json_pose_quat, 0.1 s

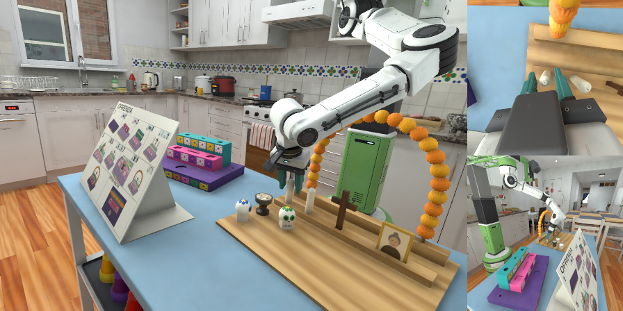R 691 29 78, -37 -7 -93, -20 98 0, 38. Base. Camera 1300 370 375, -69 -65 -30, -70 71 6
{"arm": {"position": [0.691, 0.029, 0.078], "rotation": [0.189, 0.097, -0.977, 0.019], "gripper": 0.038}, "base": [0.000, 0.000, 0.000]}

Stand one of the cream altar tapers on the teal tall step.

{"arm": {"position": [0.692, 0.028, 0.076], "rotation": [0.188, 0.097, -0.977, 0.020]}}
